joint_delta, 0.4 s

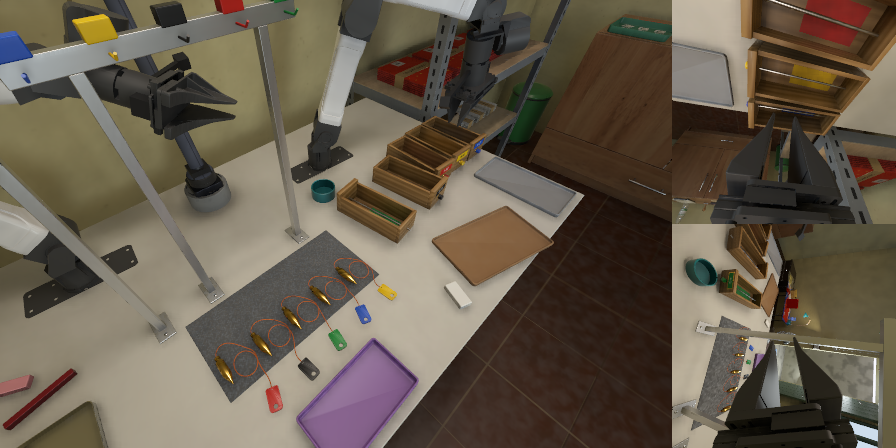R joints 90 -26 125 17 130 100, 137 66 1052, 65 69 -32, 13 32 94, 24. L joints -55 17 86 68 99 38, 263 594 894, -3 23 -97, -100 -7 2, 24. Camera 650 -97 1301, -54 41 -74, 62 78 -2

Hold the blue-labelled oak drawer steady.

L614507455517547607499
